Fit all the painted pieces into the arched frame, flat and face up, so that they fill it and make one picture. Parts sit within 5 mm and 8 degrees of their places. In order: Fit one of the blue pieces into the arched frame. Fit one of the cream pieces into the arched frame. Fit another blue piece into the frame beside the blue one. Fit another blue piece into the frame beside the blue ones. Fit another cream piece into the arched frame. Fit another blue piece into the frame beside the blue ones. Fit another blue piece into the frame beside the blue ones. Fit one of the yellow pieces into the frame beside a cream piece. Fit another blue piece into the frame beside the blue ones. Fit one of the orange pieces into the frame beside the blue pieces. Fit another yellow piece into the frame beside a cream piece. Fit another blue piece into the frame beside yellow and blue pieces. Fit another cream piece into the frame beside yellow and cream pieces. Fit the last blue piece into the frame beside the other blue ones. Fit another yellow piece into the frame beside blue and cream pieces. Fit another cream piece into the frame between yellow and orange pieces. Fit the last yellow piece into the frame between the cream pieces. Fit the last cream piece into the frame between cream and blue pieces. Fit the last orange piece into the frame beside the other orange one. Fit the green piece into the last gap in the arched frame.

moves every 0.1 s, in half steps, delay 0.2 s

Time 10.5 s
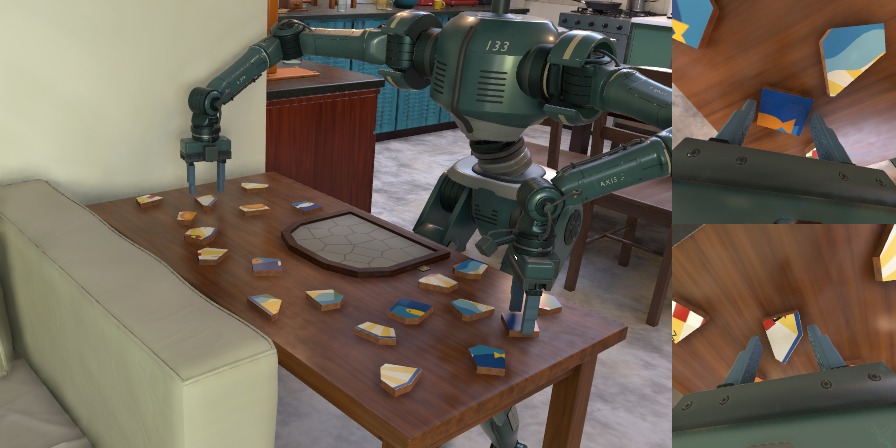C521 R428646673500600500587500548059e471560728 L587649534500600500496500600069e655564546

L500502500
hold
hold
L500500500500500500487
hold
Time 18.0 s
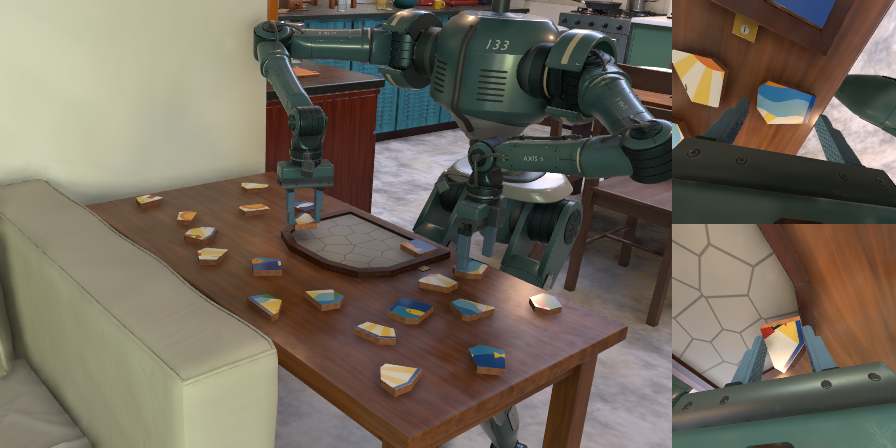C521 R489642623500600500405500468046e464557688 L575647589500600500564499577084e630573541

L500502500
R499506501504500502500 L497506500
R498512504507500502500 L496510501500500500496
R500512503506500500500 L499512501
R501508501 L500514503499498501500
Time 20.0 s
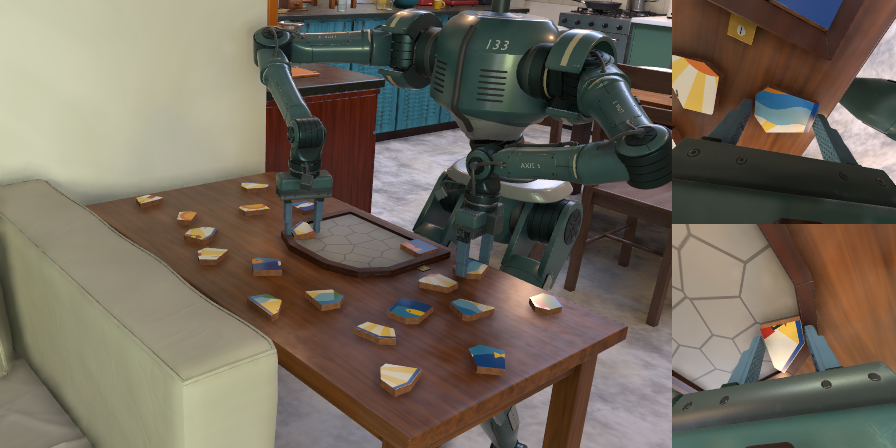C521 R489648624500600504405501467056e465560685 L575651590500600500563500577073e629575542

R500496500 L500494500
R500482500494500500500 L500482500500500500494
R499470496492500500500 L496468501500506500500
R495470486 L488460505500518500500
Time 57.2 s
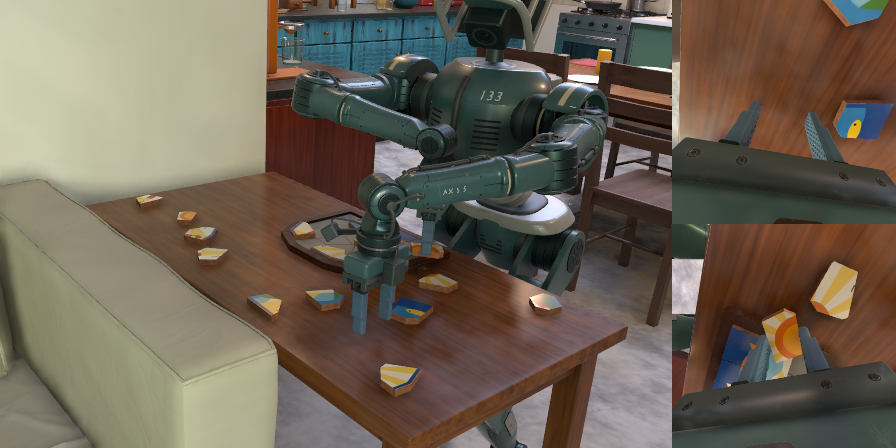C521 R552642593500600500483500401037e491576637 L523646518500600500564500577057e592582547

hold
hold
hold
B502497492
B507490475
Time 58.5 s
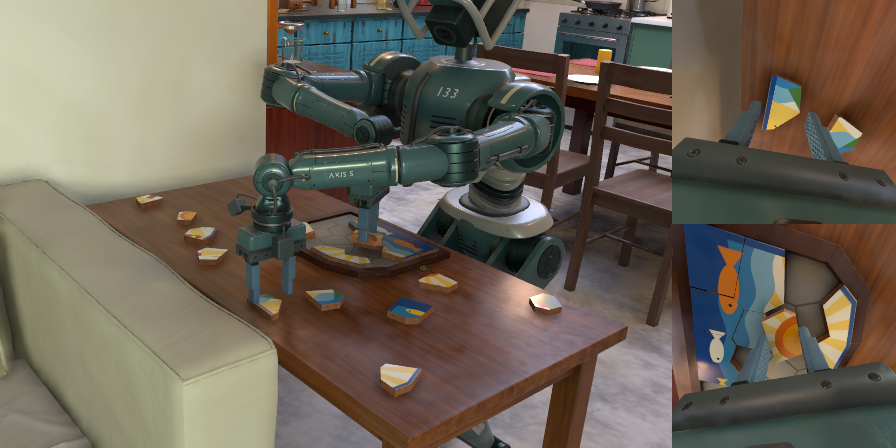C521 R523642606501600499463500407037e473576661 L479646540500600500578500562057e553583552

hold
hold
R496506498500502500500 L499502501
R493510495500504500500 L496506501500500500496
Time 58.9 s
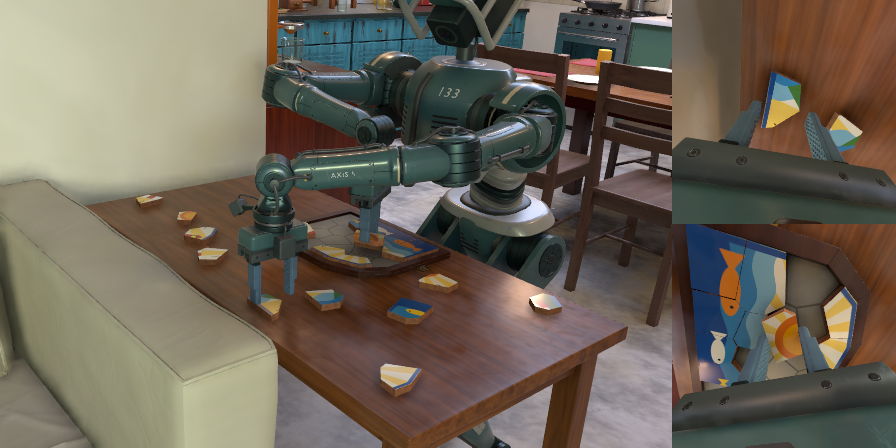C521 R524642606500600500463500407037e473576661 L480646539500600500578500562057e554583552

R494512497 L494508503
R499512499 L496510504
R500514500 L497512503
R500516500 L497512500
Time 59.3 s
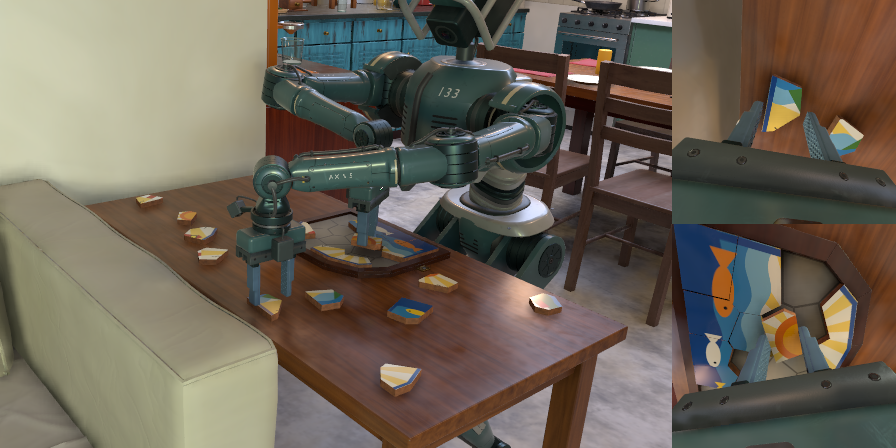C521 R523644605500600500462500408037e473577661 L479647539500600500578500562053e553584553

R501510501 L499510499
R503504503 L500508500
hold
hold
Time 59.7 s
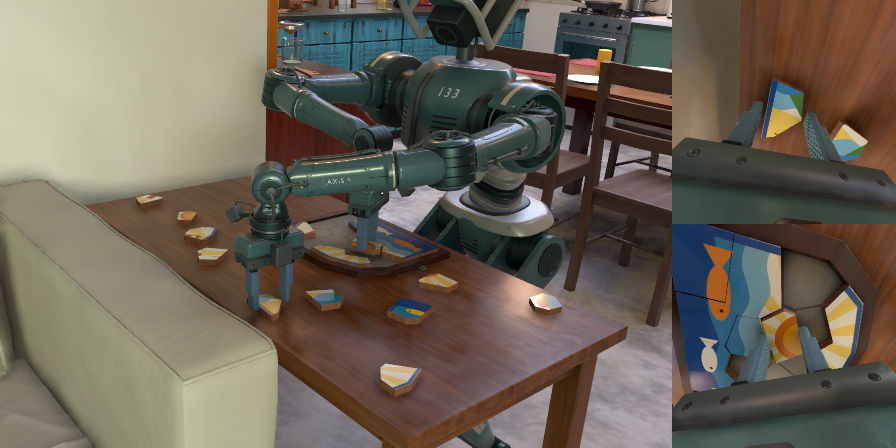C521 R523647605500600500462500408037e473579661 L479649540500600500578500562053e552585554

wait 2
R500500500500500500510 L500500500500500500488
R500500500500500500508
hold
L500500500500500500493
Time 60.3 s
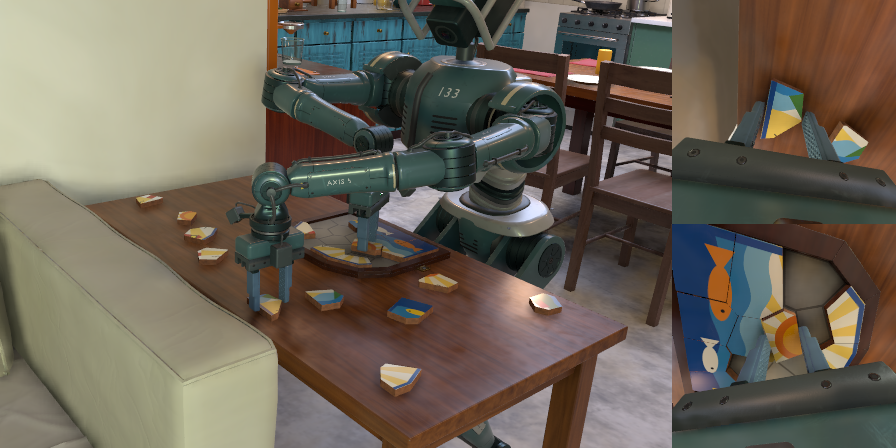C521 R523647606500600500462500408042e473579661 L479650540500600500578500562046e552585554

R500492500 L500492500
R500478500 L500478500501500501500
R491472505 L501464507501504501500
R474476513 L505460520500510500500
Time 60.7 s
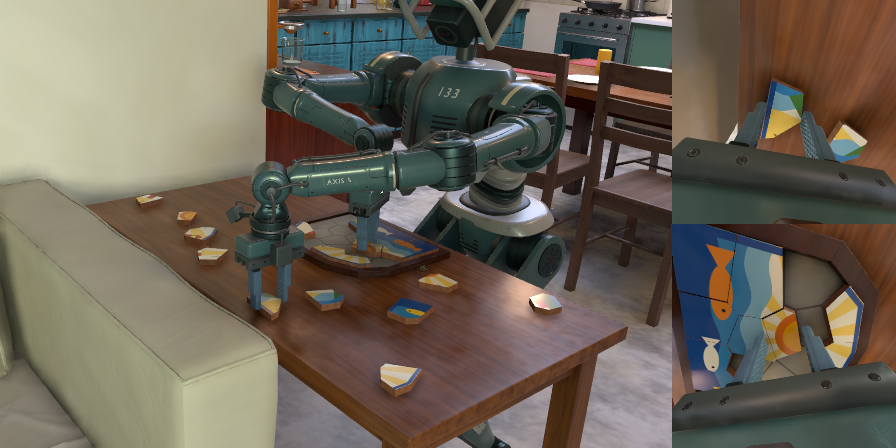C521 R523646606500600500462500408045e473579661 L479648540500600500578500562044e552585554

R445484525500500500529 L511464542500518500500
R413492541 L515470567500530500500
R390498554 L518478586500538500500e518476490
R375500559501498501500 L519490596500542500500
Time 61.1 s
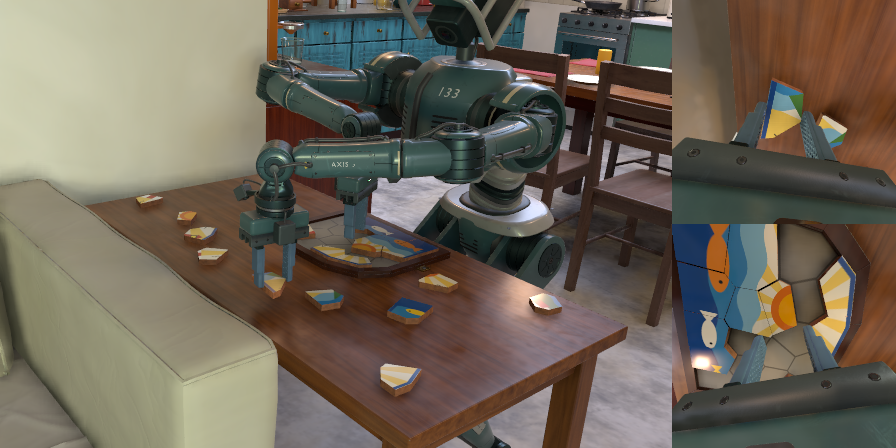C521 R514641610500600500462500408053e469576667 L480640546499600500584500554044e555581552

R368500562 L523498600500544500500
R368500562 L522500602500546500500
R371500563 L520498600500546500500
R368500562500498500500e491502589 L522498602500546500500
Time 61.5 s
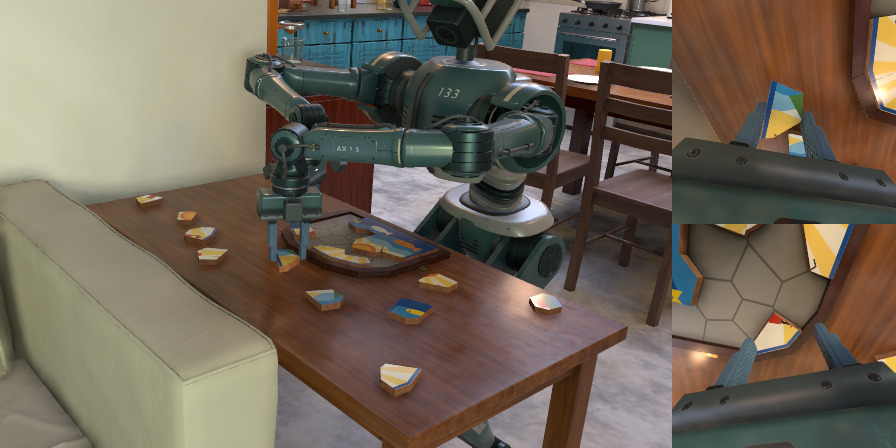C521 R486641623500600500462500407074e459576690 L485639568499600500597501523044e558578550

R369500561e497502578 L522500602500544500500
R365500562e501504564 L522500602500544500500
R368502562e503504551 L520500600501544499500
R369500561501498501500 L520498600503544500500
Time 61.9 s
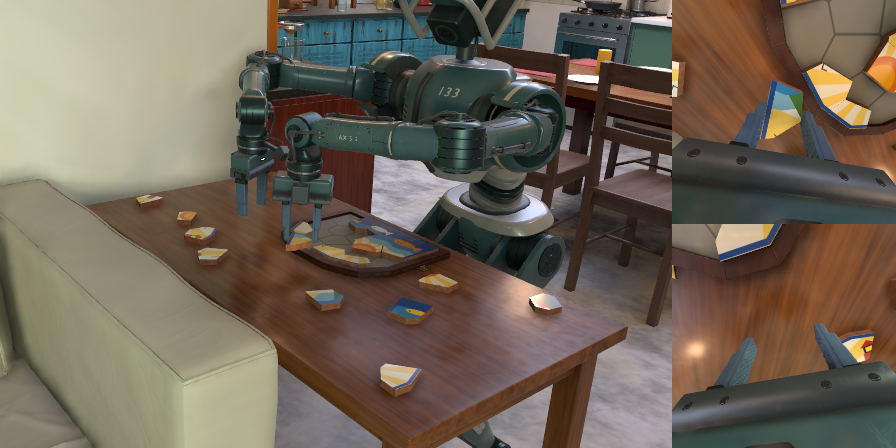C521 R457641637500600500463500407074e457577710 L489639591499600500599501488044e555577552

R369500561 L522500602501546501500
R368500562 L522500602500546500500e458494540
R369500561 L520498600500544500500
R375500556500498500500 L519498596500542500500
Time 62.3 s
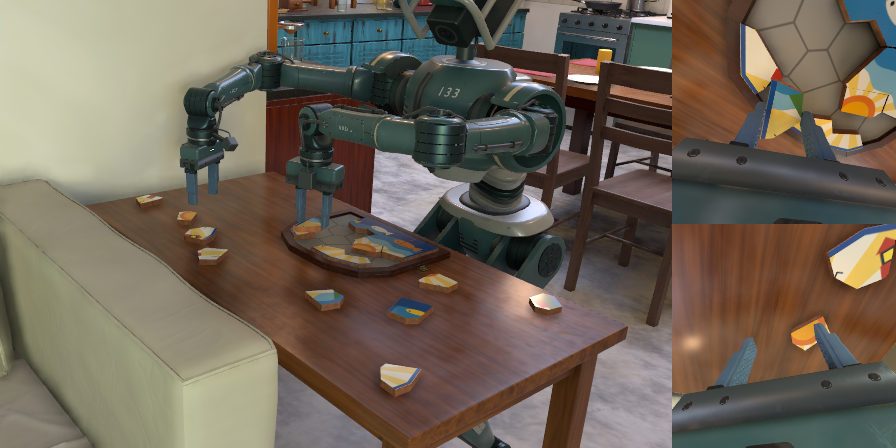C521 R427641651500600500464500407074e458579719 L494639614499600500589501455044e547577558

R393504548 L518506583500536500500
R412514539 L515514567500530500500
R436520525 L510516547501520499500
R463518512 L506516527501512499500
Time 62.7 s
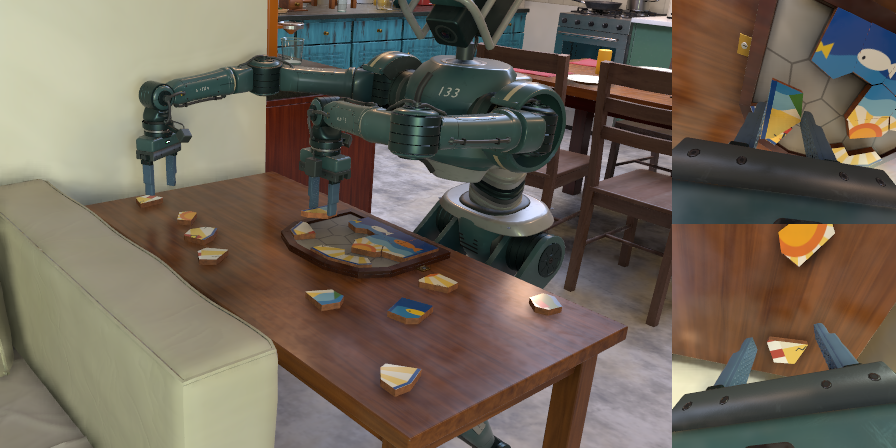C521 R401642663501600500464500407074e457581715 L498639633499600500572500430044e538577569

R483512502 L501510513501506501500
R494504500 L501504504
hold
L500500500
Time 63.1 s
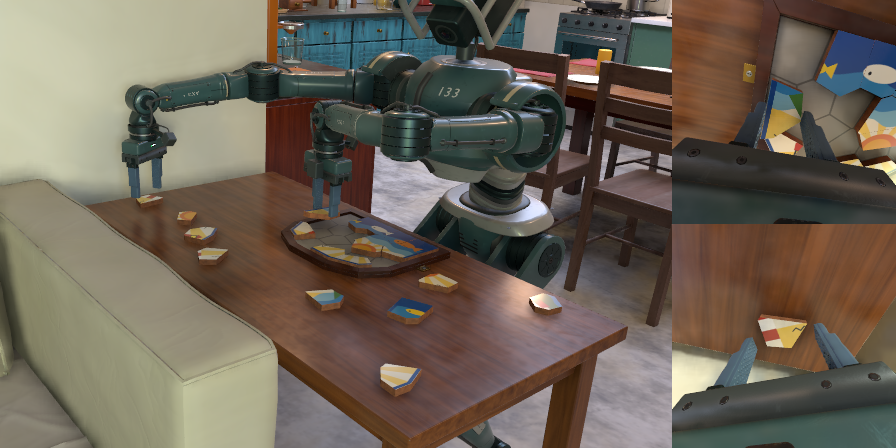C521 R394645666501600500465500406074e457584707 L499642639499600501565501424044e535579573

hold
R499500499
L500500500500500497500
L499506501503500492500
L497510506505498488500
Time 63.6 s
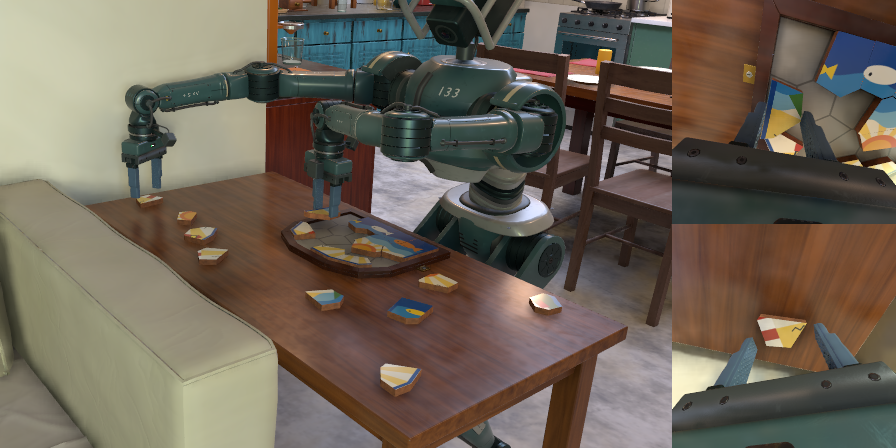C521 R394645666500600500465500406074e457584707 L499642639500600501565501424044e535579573

L497508503502498490500
L499508501
L500512500
L500518500
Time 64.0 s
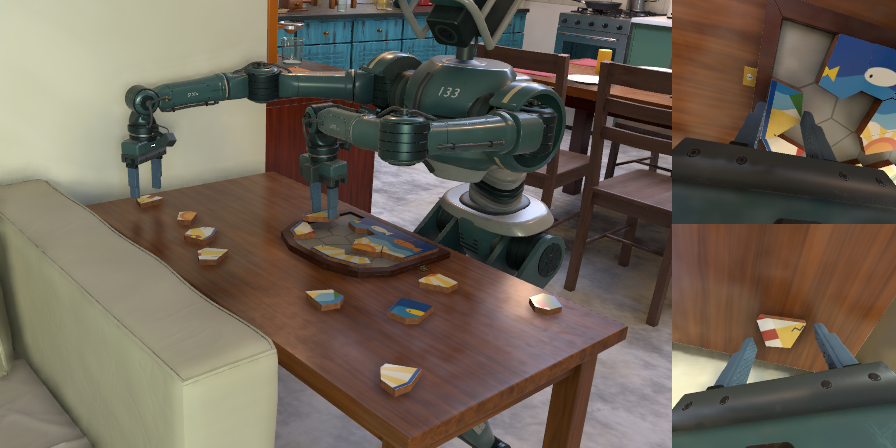C521 R394645666500600500465500406074e457584707 L498644640507600503566498425044e534581574

L497516500
L494512500
hold
hold
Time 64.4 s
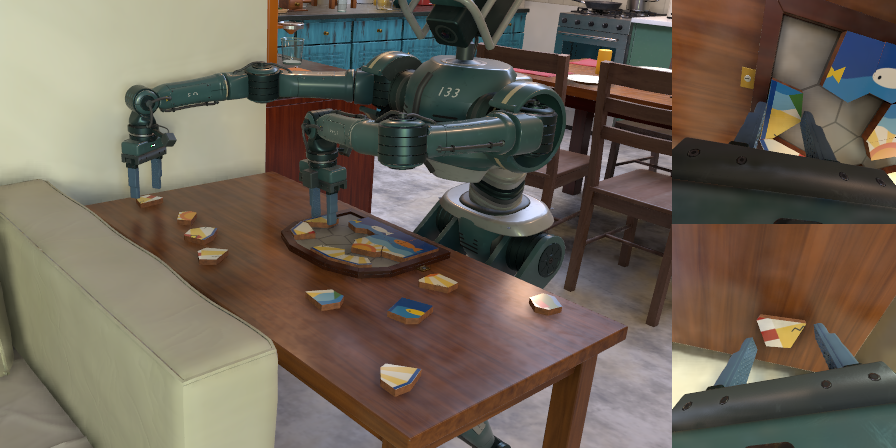C521 R394645666500600500465500406074e457584707 L498647640506600502566498425044e534583575

L500502500501500499510
L500502500501500499507
L500500500500500500500
hold
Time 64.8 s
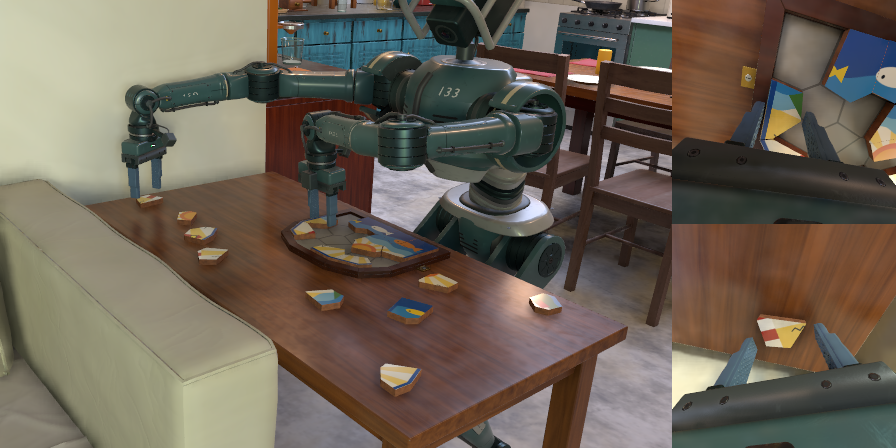C521 R394645666500600500465500406074e457584707 L498648640507600503566498425052e534584575

L500498500
L497486500498500507500
L497472497495500512500e505472493
L505470482495498510500e514468479
L515476460498496504519e526478463
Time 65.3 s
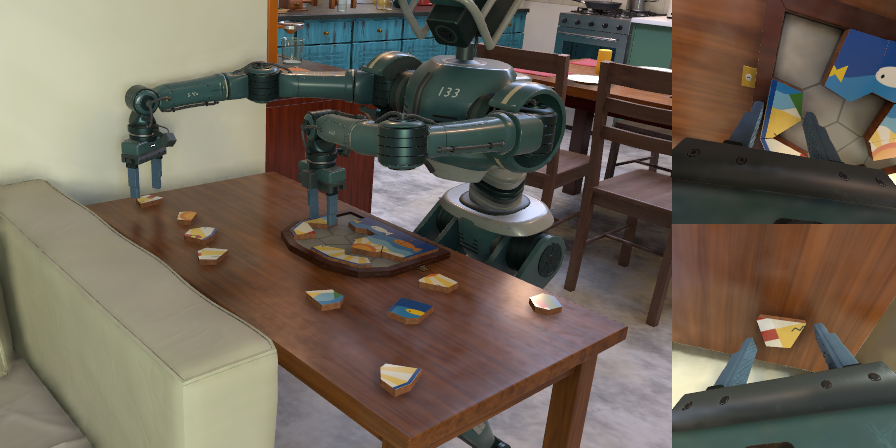C521 R394645666500600500465500406074e457584707 L498647640505600502566499425051e534583574

L531486427500492500500e547488439
L544496399500490500500e569496419
L550500379500488500500e591496410
L553502371500486500500e608498411
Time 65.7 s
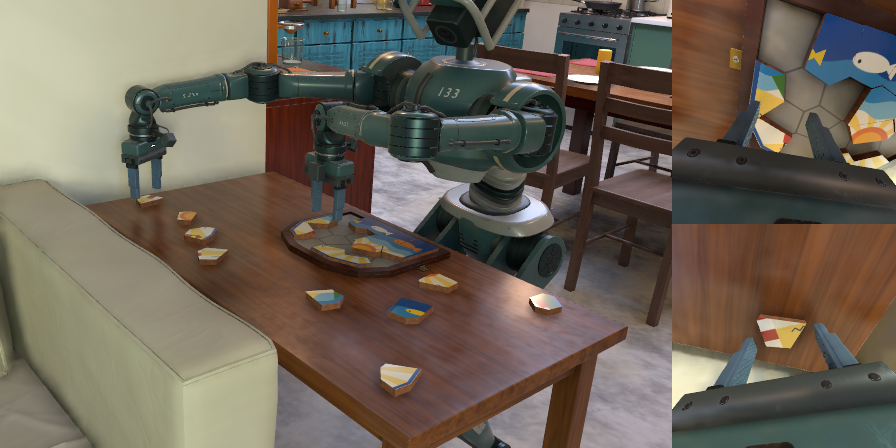C521 R394645666500600500465500406074e457584707 L501642631500600501569500427064e540578566

L556502368499486499500e619500420
L556502368499486499500e624502434
L556502368499486499500e630502447
L557502366499486499500e628502463
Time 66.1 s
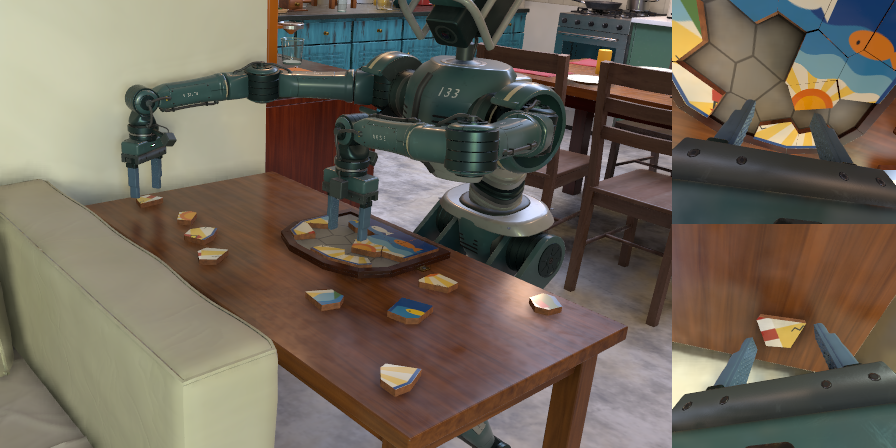C521 R394645666500600500465500406074e457584707 L513642603500600501576501435070e563577547

L557502366499486499500
L555500370499486499500
L553504374499486499500
L549508381499486499500
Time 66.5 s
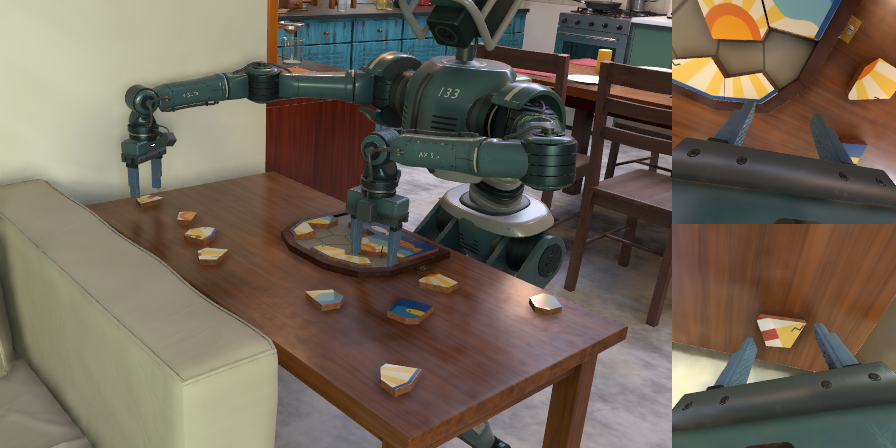C521 R394645666500600500465500406074e457584707 L526642573500600501582501443070e592578538

L542514400499490499500
L531520424500492500500
L520520450e522502504
L511514474e510498502
